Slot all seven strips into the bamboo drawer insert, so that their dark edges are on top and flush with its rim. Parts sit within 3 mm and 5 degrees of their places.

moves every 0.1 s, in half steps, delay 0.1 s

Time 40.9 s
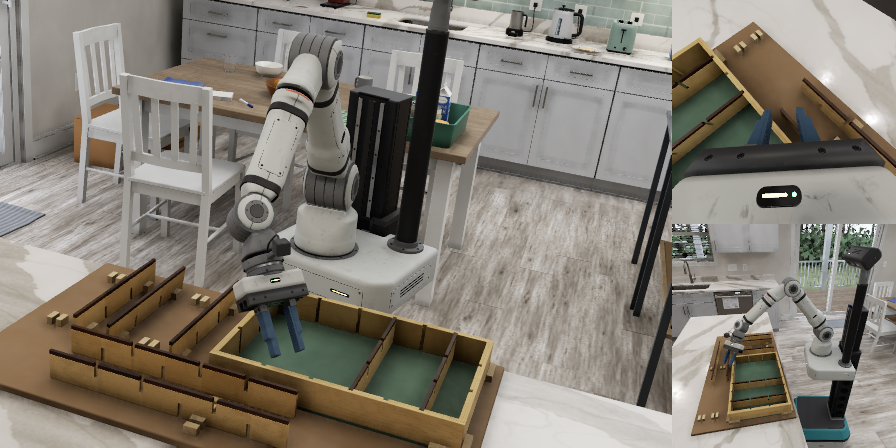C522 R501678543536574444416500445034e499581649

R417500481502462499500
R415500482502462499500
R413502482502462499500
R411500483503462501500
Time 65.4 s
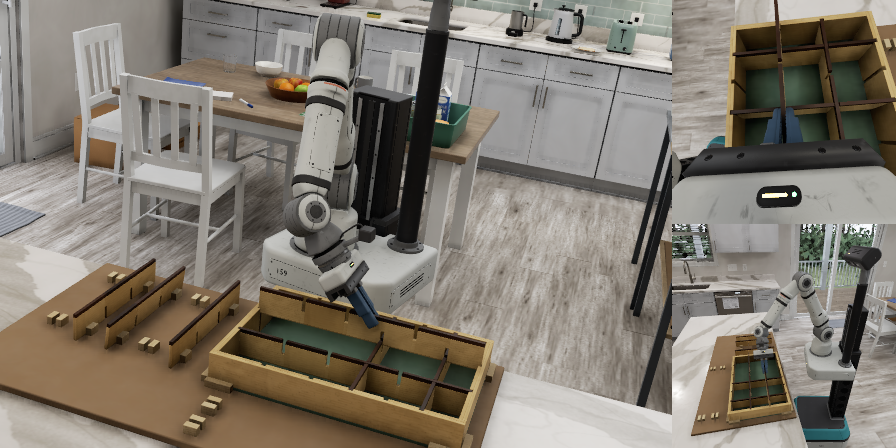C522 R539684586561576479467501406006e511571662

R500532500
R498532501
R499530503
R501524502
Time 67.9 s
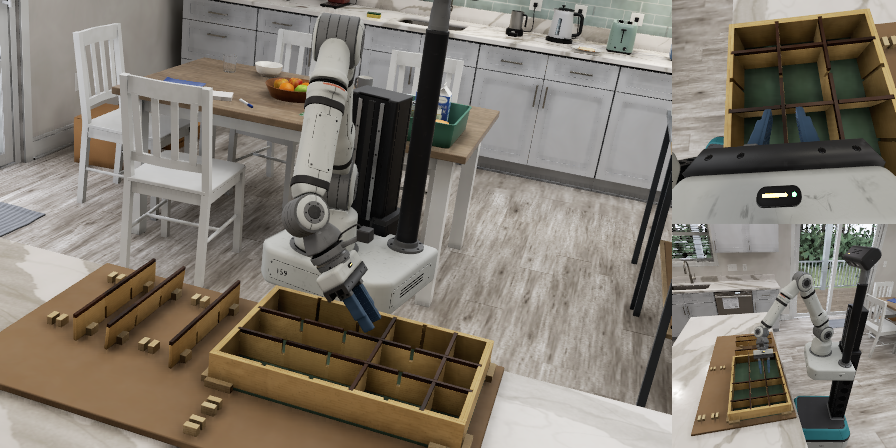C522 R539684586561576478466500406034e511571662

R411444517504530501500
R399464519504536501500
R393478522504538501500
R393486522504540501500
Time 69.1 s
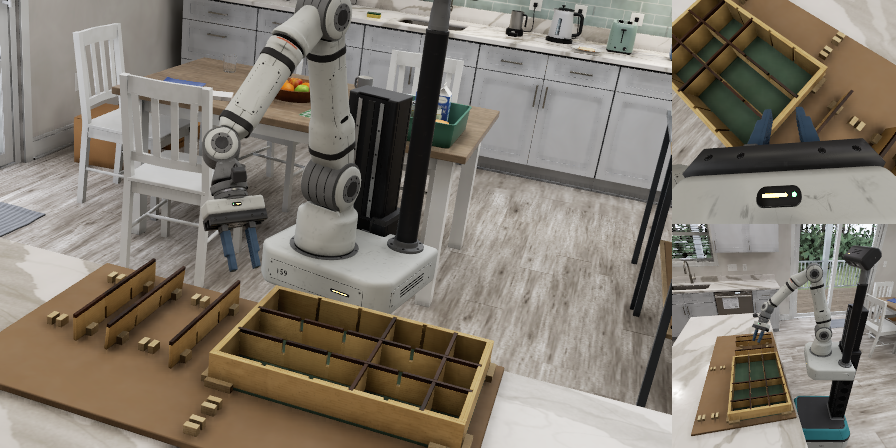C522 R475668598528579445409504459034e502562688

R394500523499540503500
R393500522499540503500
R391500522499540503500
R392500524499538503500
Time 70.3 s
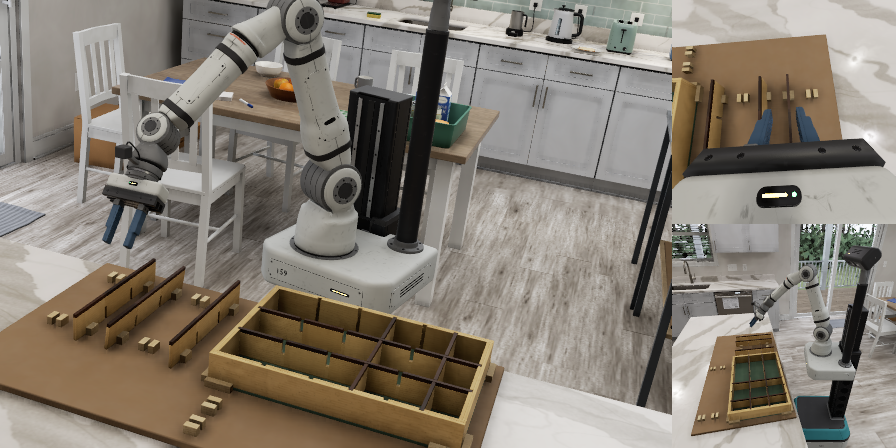C522 R414669612480576439405501532034e488565689

R496514501
R500508500
R500504500
hold
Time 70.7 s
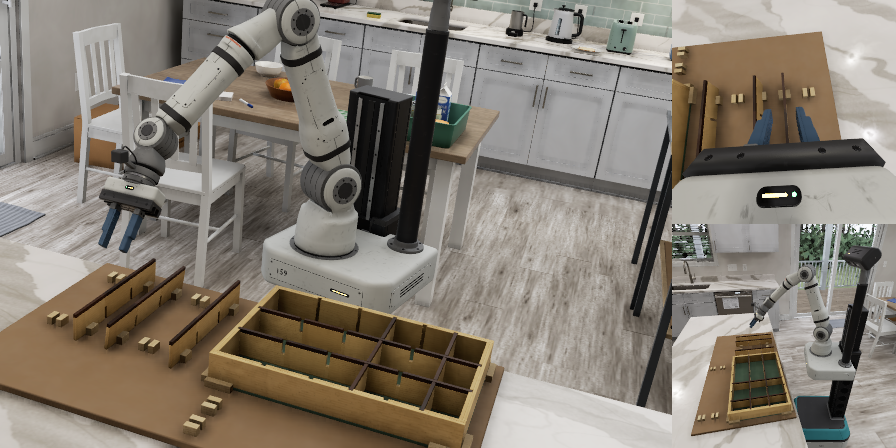C522 R413671612479577439406501533034e486566688

hold
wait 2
R500512500
R500528500
R500558500
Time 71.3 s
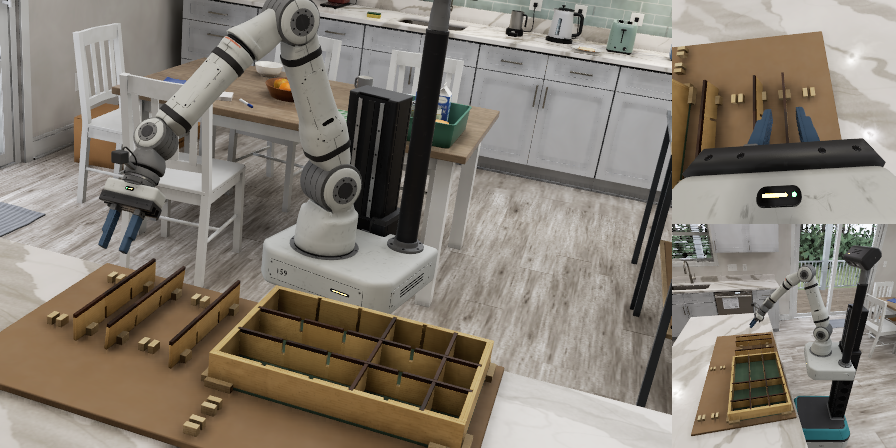C522 R413672612479576439406501533034e485566688

R500580500
R500590500
R500582500
R501560502
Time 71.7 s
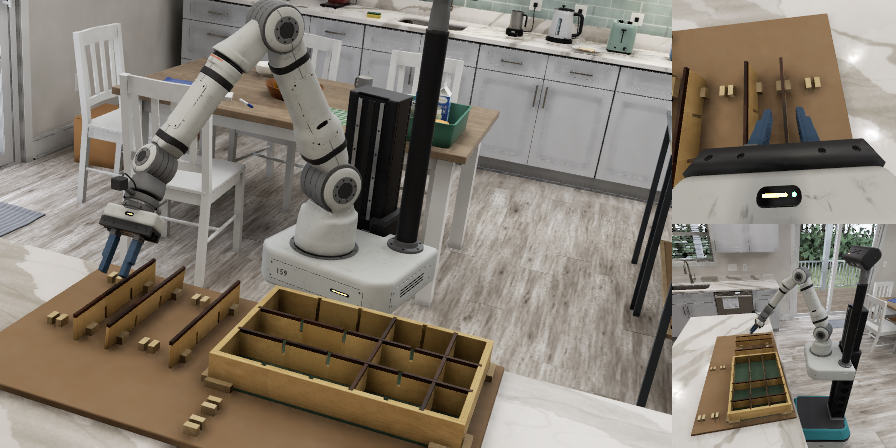C522 R413687612479577439406501533034e477571682

R501538502
R500518500
hold
hold
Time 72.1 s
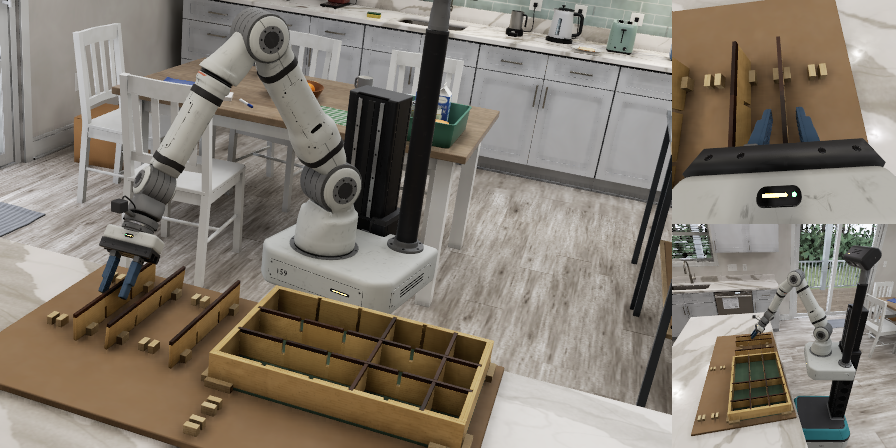C522 R413696612479577439406501533034e471575678

R501498502500500500466
hold
hold
hold
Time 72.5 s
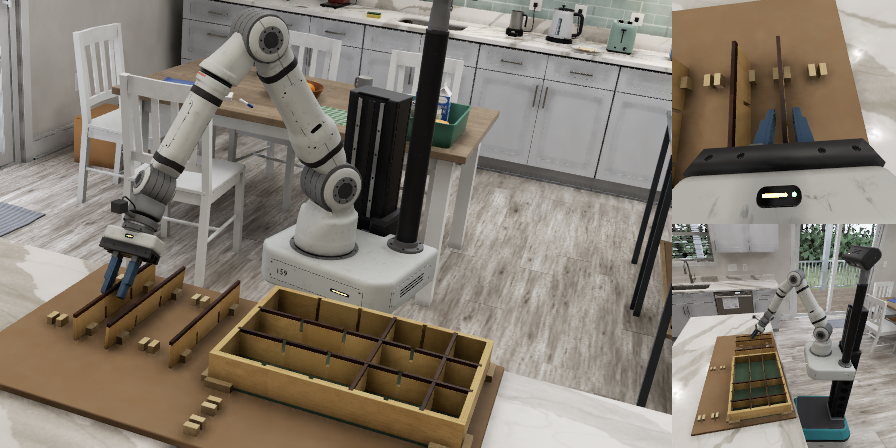C522 R413697612479577439406501533020e471575678

hold
hold
hold
hold
R500486500
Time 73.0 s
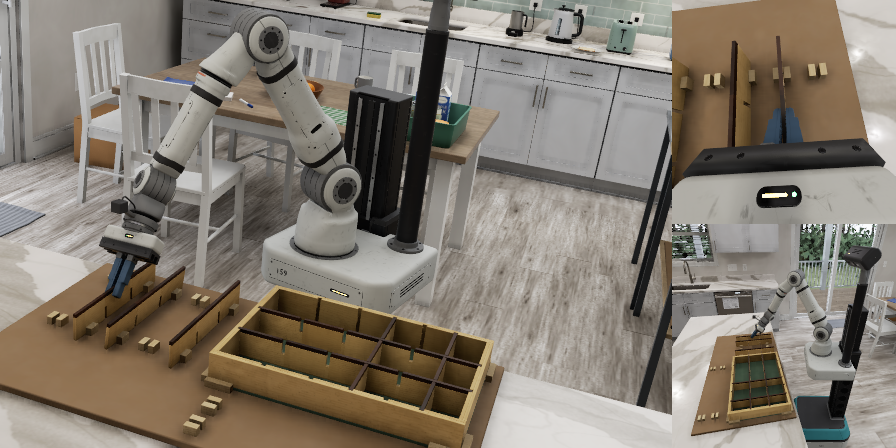C522 R413697612479577439406501533005e471575678

R500470500
R500444500
R504424499
R523416494
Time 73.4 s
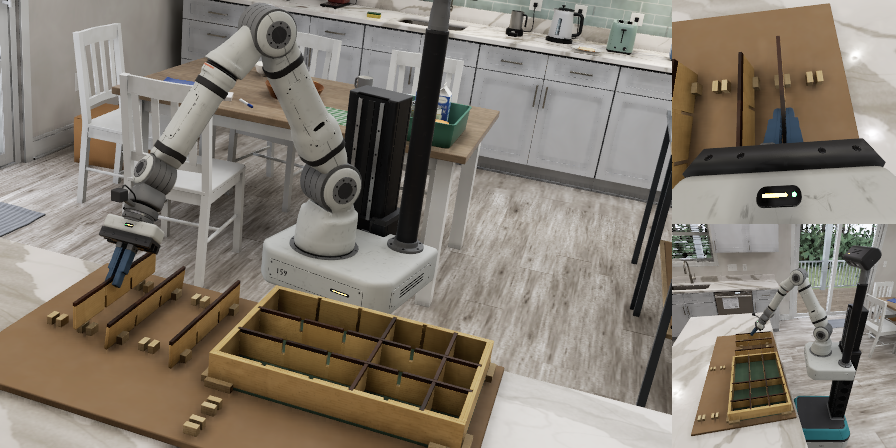C522 R413691612479576439406501533005e475573681

R548422485
R576448475502500499500
R595472468504500499500
R604488463503500497500
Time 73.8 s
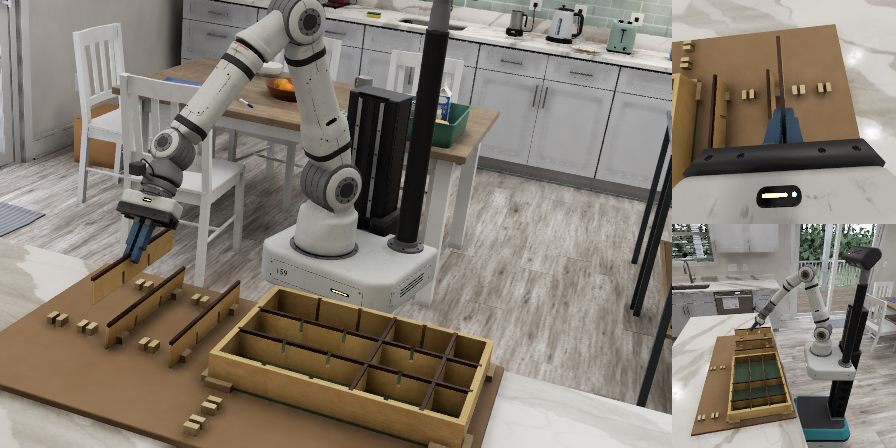C522 R425675608479577440406501534005e488566687

R605492462
R606496464502498499500
R607498466
R606498464
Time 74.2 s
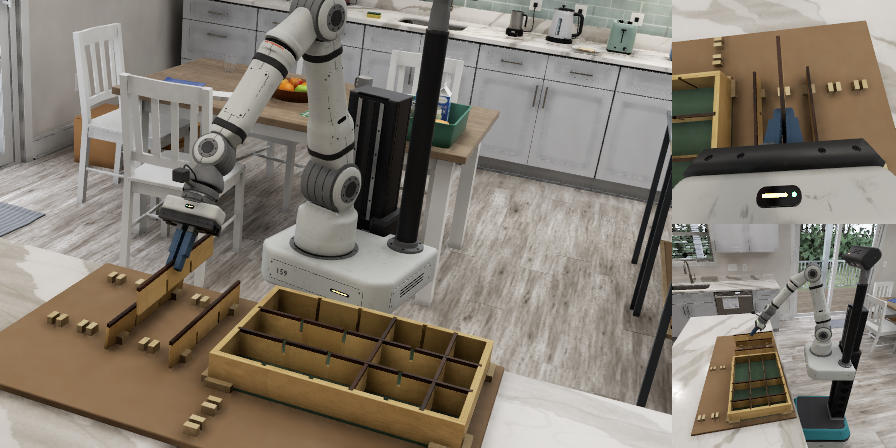C522 R447674601480578441406500533005e500563688

R606498464
R606500464498500501500
R605498462
R606500464
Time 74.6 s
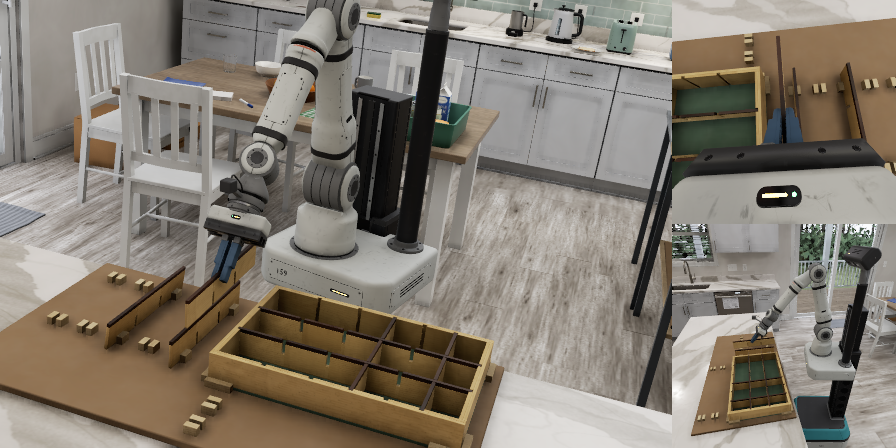C522 R469674593479578441406500534005e507562689

R604500465497498499500
R602502463497498499500
R596502465
R577506472498500501500
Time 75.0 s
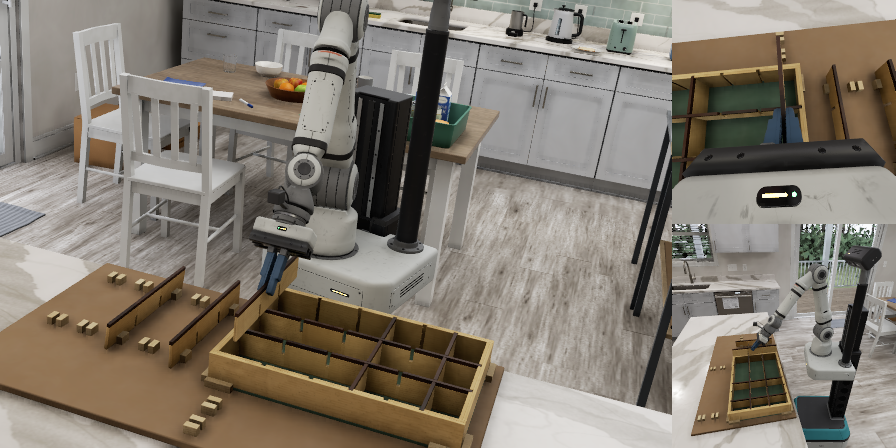C522 R491674586479577440406500533005e512562687

R557510482
R532514488
R513514495
R502514499
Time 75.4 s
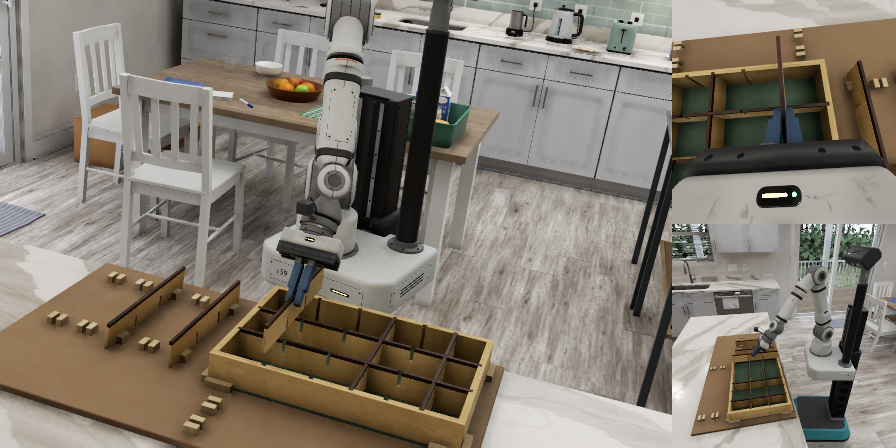C522 R501676582479577439406500533005e515563682

R500512500
R500508500
R500506500
hold
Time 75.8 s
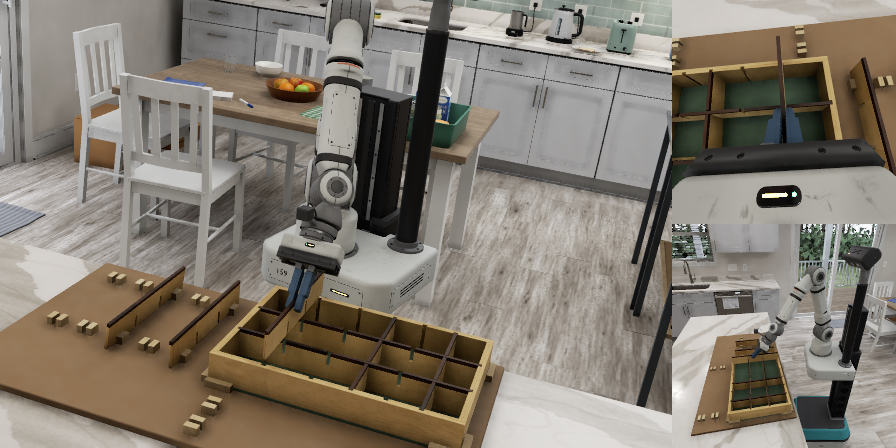C522 R502679582479577439406500533005e515563680

hold
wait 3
R498502501
R498506501
R500510500
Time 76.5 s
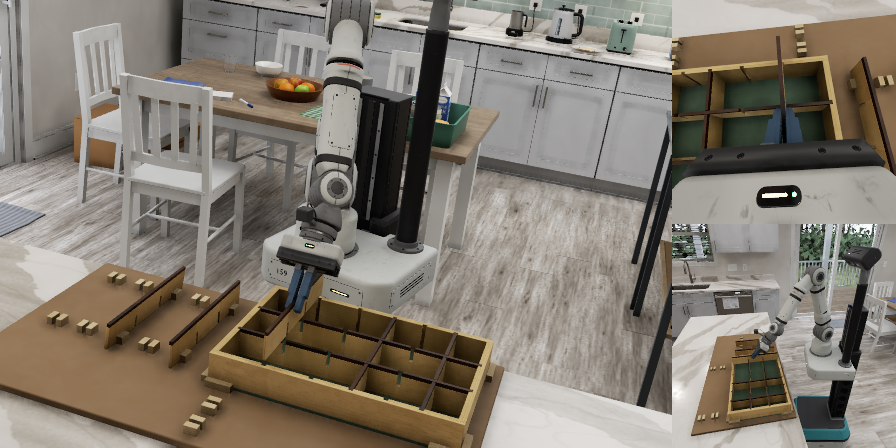C522 R501679582479577439406500533005e515564679

R501514502
R501516502
R500516500
R500520500
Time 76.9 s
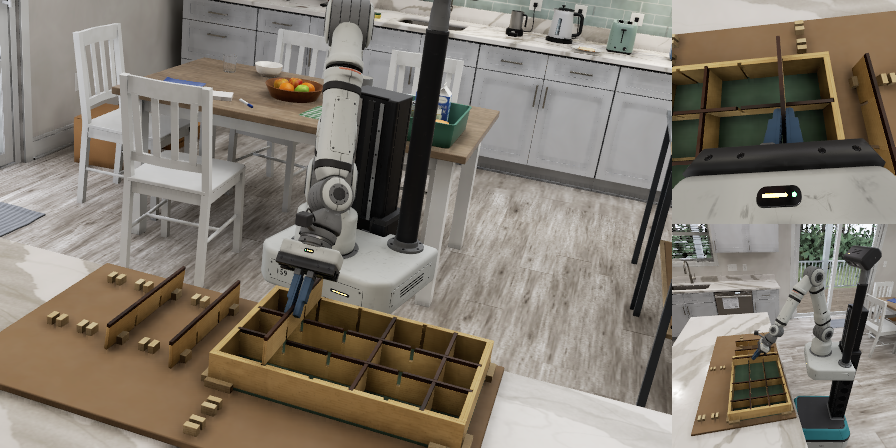C522 R501682582479577440406500533005e515564677

R500524500
R500528500
R500530500
R500532500
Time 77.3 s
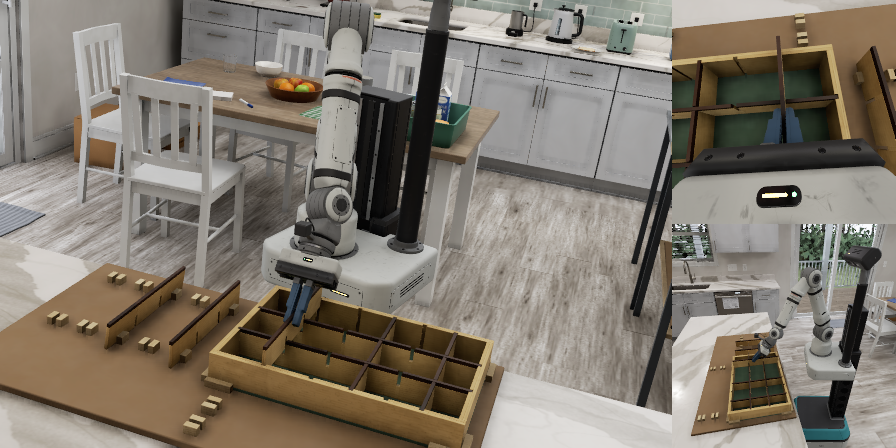C522 R501687582479577440406500533005e515566673

R500530500
R500526500
R501520502
R501512502
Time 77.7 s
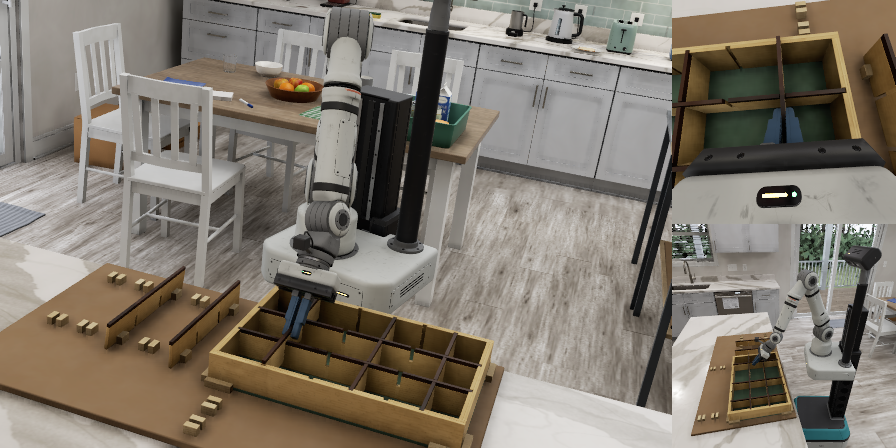C522 R501693582479577440406500533005e515568667

R500506500
R500502500
hold
hold
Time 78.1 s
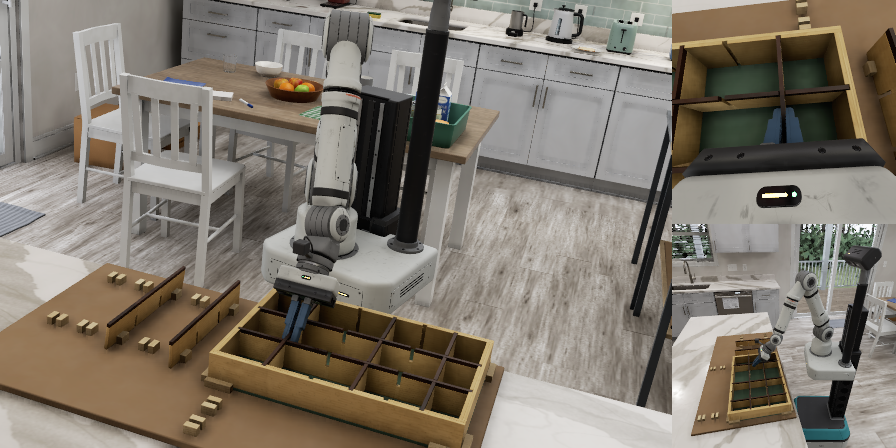C522 R501695582479577439406500533005e515569665

R500500500500500500515
hold
hold
hold
hold
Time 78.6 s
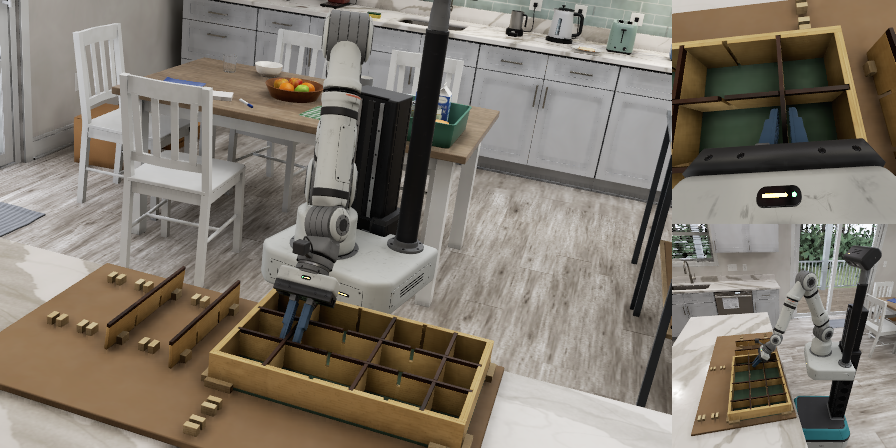C522 R501695582479577440406500533018e515569665

hold
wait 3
R500488500
R500474500499500498514
R501454502
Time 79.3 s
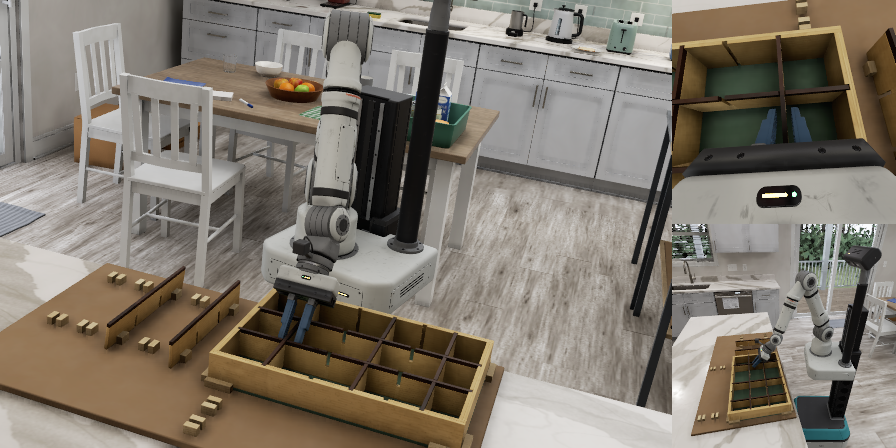C522 R501695582479577440406500533020e515569666

R495440504498500501500
R476426509
R451424518498500501500
R426438525500500500500
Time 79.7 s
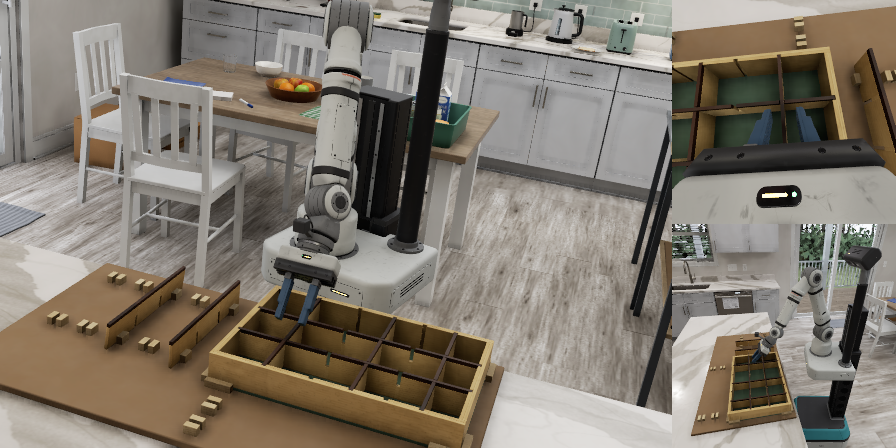C522 R501685582479576439406501533034e515564677

R409460531502502499500
R401478533504502501500
R398488537
R398492537
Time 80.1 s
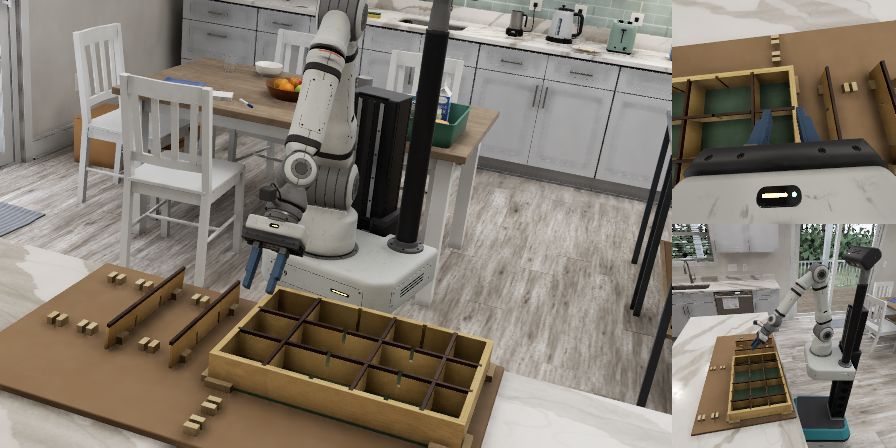C522 R482673589479577439406501534034e511561688

R396496535500500500500
R398498535
R398500535496500501500
R398500535496500501500
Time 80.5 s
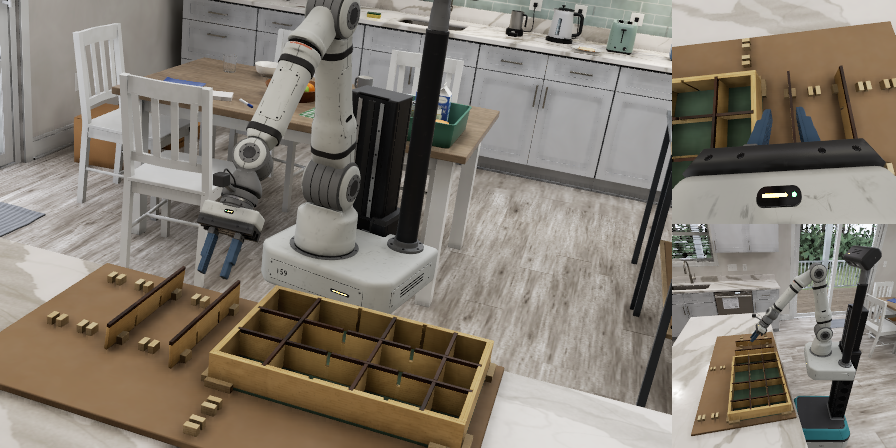C522 R463671595480577440406501534034e506561690

R397498533494500502500
R405500530495500504500
R417502528495500504500
R435504521497500503500
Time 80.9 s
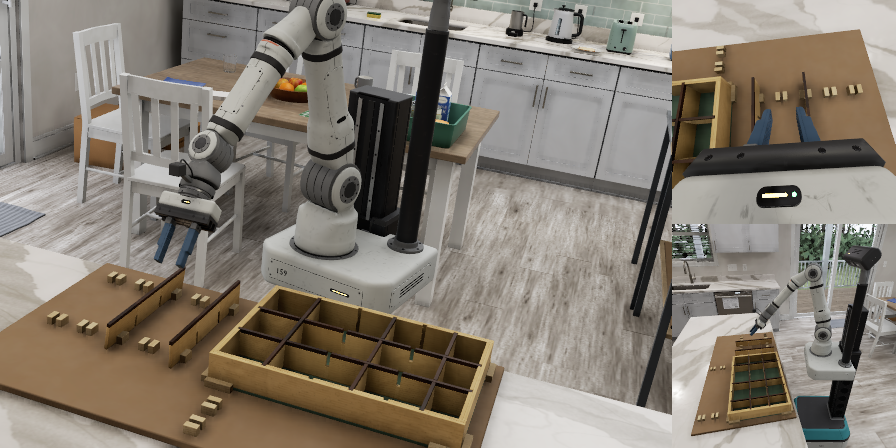C522 R442671602479575437406502533034e498563689

R453506517
R476508509
R491512503
R498512501
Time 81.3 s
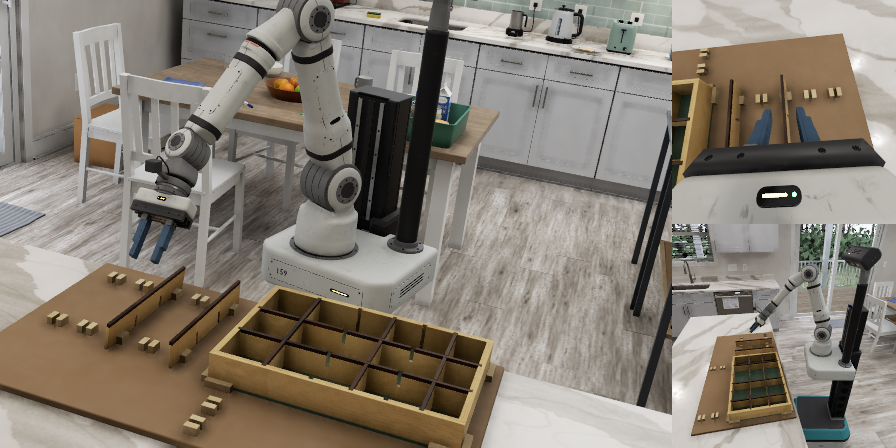C522 R429673607478573436406501533034e493564688

R500510500
hold
hold
hold
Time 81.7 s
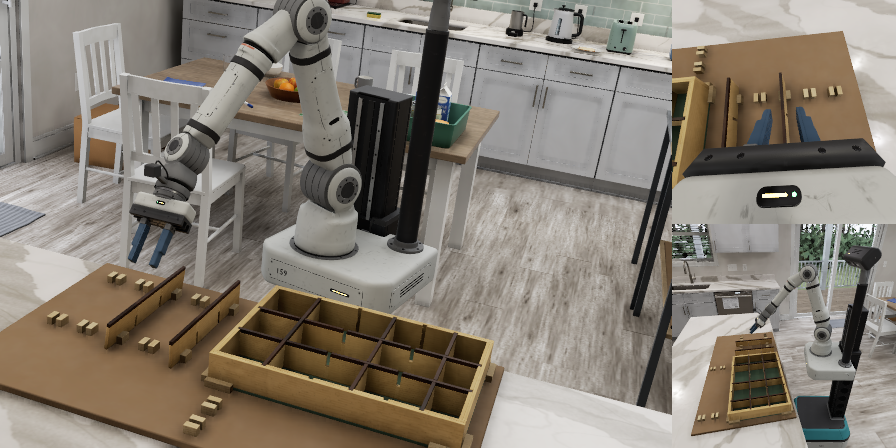C522 R429675607478573436406501533034e492565687

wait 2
R500510500
R498522501
R498544501
R500562500
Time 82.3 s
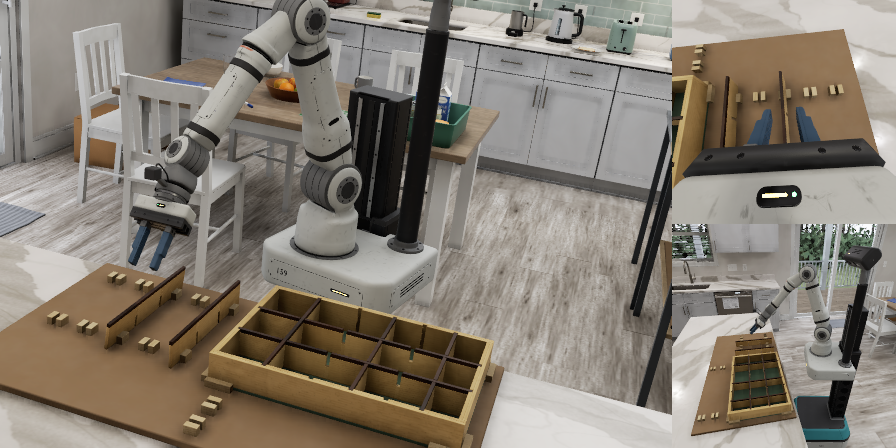C522 R429677607478573436406501533034e490565686

R500574500
R500572500
R500558500
R501538502
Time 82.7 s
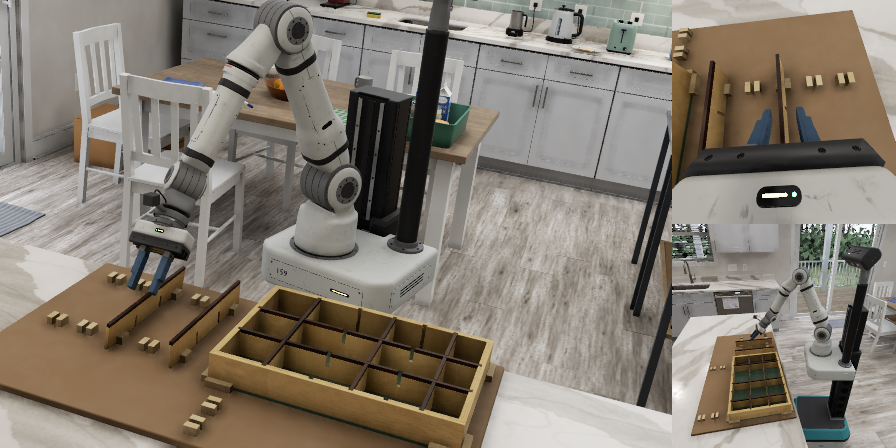C522 R429691607478573436406501533034e482570679

R500518500
hold
R500500500
R501498502500500500466
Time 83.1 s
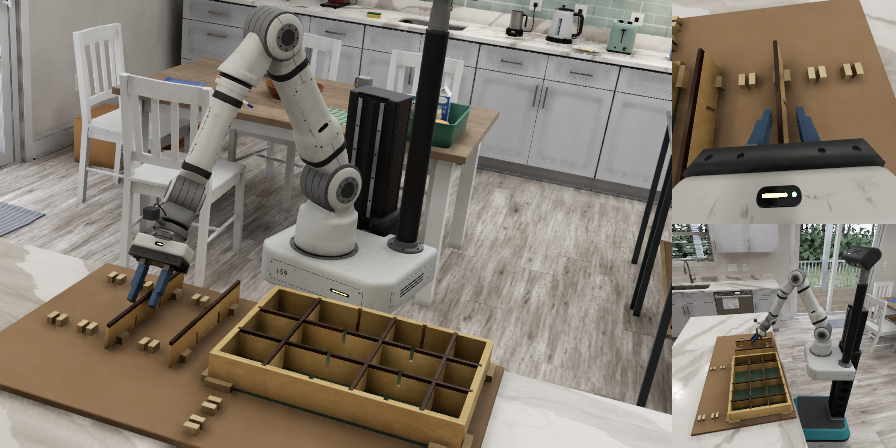C522 R429696607478573436406501534034e478573676

hold
R500500500
hold
hold
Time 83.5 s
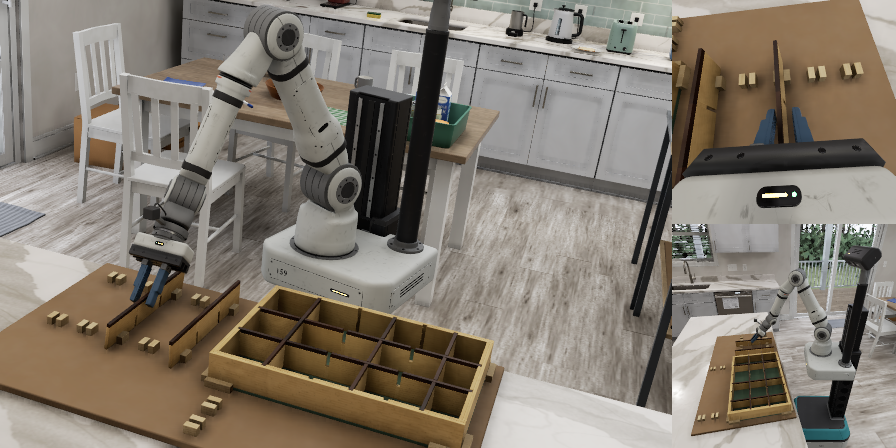C522 R429696607478573436406501534023e478573676

hold
hold
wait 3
R500488500
R500472500
